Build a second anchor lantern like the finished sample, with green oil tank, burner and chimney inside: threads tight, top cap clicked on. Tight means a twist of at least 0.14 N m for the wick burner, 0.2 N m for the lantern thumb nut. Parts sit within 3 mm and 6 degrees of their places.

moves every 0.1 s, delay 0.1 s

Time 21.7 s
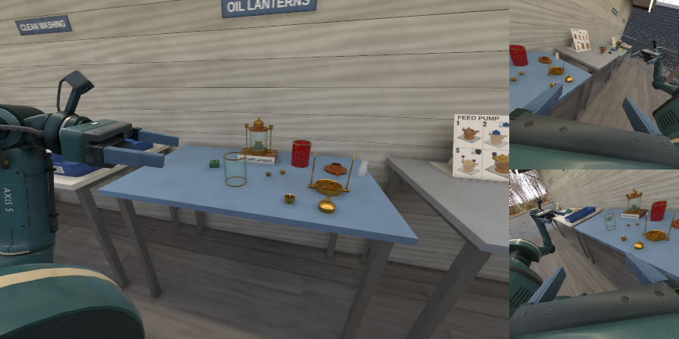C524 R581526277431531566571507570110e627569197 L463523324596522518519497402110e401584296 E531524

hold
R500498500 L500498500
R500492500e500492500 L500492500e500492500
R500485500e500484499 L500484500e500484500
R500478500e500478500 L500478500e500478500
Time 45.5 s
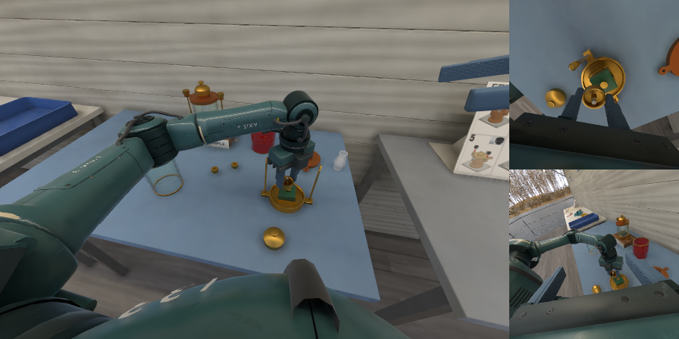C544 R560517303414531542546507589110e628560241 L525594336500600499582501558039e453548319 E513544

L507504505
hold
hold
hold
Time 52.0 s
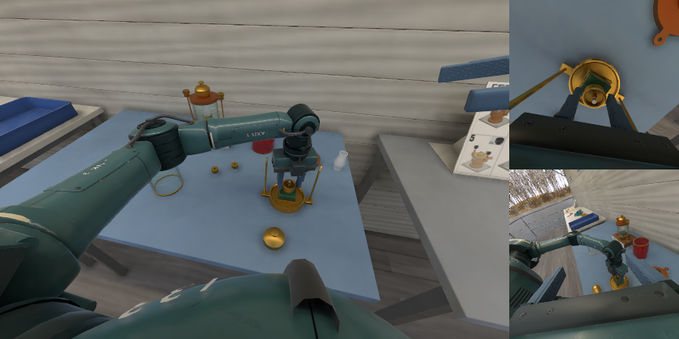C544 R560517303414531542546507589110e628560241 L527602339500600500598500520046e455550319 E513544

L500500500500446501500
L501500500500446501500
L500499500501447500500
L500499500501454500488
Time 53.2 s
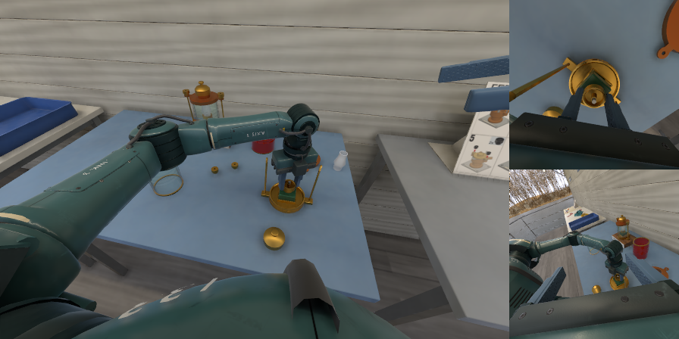C544 R560517303414531542546507589110e628560241 L527602339500600499598500519039e455550319 E513544

L500501500500554499500
L500501500500553499500
L500501500499553499500
L500501500499554499500
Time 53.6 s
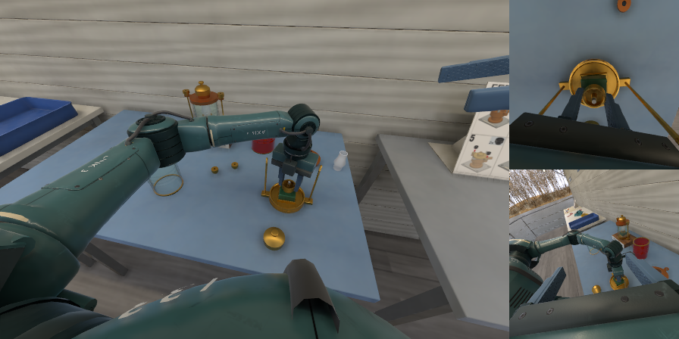C544 R560517303414531542546507589110e628560241 L527602339499600500583501444039e455548319 E513544

L500501500499554499500
L500501500499554499500
L500501500499554500500
L500501500499553500500
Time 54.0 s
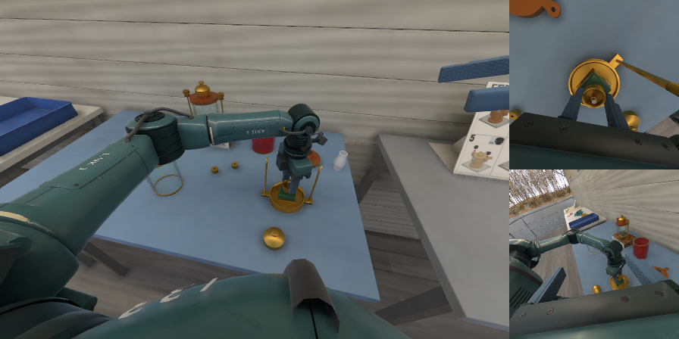C544 R560517303414531542546507589110e628560241 L527602339499600500519500402039e455546319 E513544

L500501500499553499500
L500501500499554499500
L500501500499554500500
L500501500499554500500
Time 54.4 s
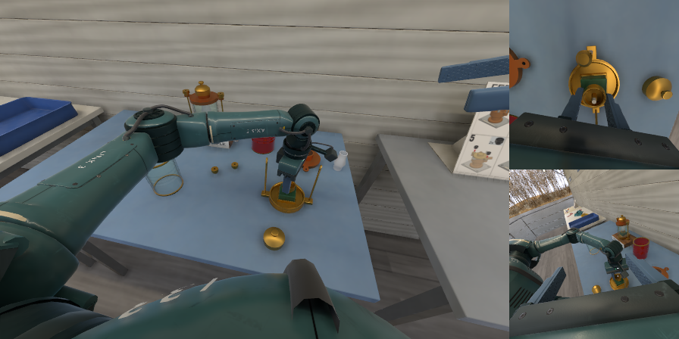C544 R560517303414531542546507589110e628560241 L527602339500600500444500417039e455545320 E513544

L500501500499554500500
L500501500500553500500
L500501500500553500500
L499501500499554500500
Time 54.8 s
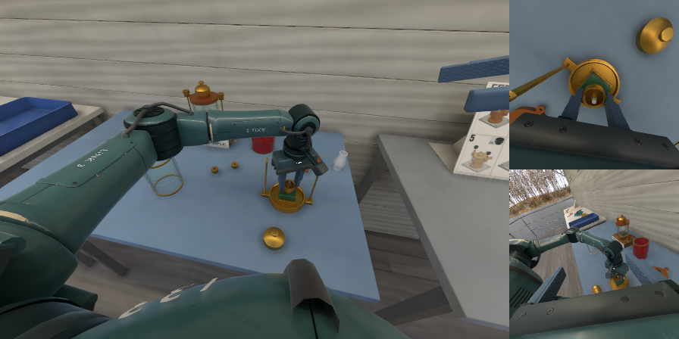C544 R560517303414531542546507589110e628560241 L527602339500600501402500480039e455544320 E513544

L499501500499554500500
L500501500499553500500
L500501500499554500500
L500501500499550500500
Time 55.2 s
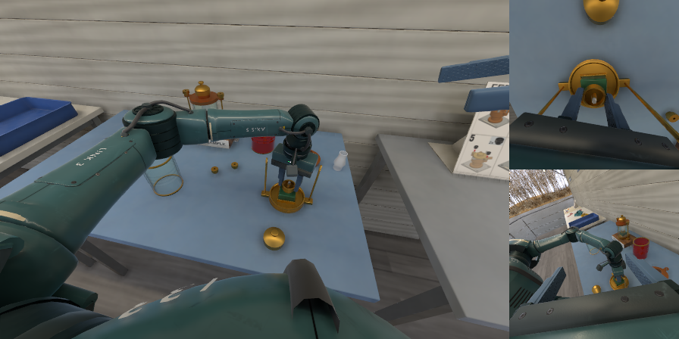C544 R560517303414531542546507589110e628560241 L527602339500600500417500555039e455543320 E513544

L500501500500532499500
L500500500500512499500
hold
hold
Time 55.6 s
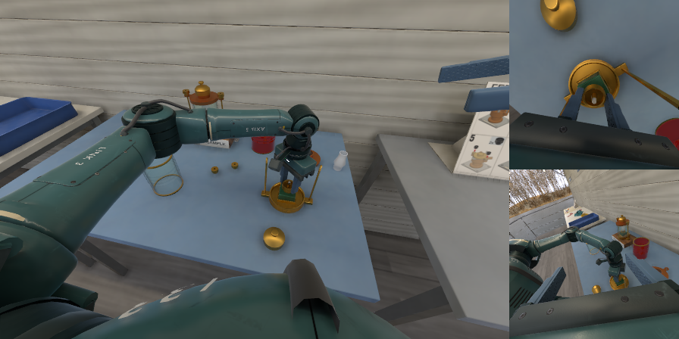C544 R560517303414531542546507589110e628560241 L527602339500600500444500583039e455543320 E513544

L500500500500478501510
L500500500500457501508
L500500500500447500500
L500500500500446500500
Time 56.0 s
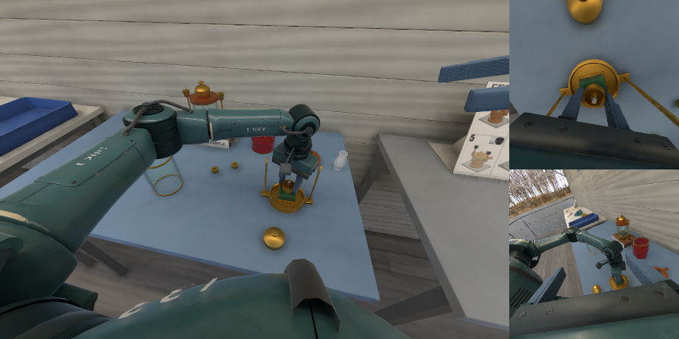C544 R560517303414531542546507589110e628560241 L527602339499600500416500554039e455543320 E513544

L500500500500446500500
L500500500501447501500
L500500500501447501500
L500500500500446500500
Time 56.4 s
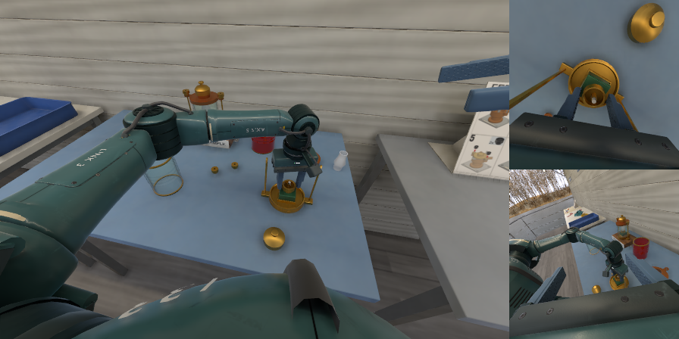C544 R560517303414531542546507589110e628560241 L527602339499600500402499479047e455544320 E513544

L500500500500446500500
L500500500500446501500
L500500500501446501500
L500500500501447501500e500507499
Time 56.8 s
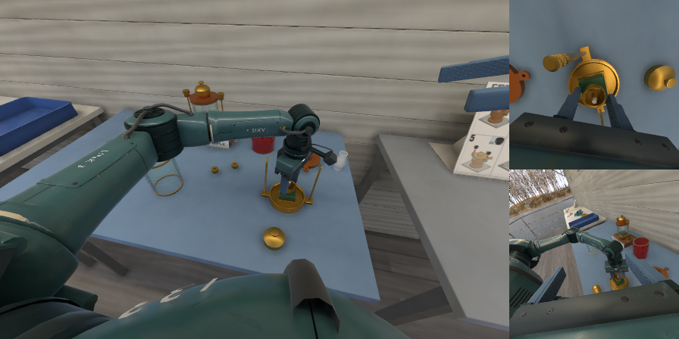C544 R560517303414531542546507589110e628560241 L527602339499600499446499416047e455545320 E513544

L500500500501447500500
L500500500500446500500
L500500500500446500500
L500500500500447501500
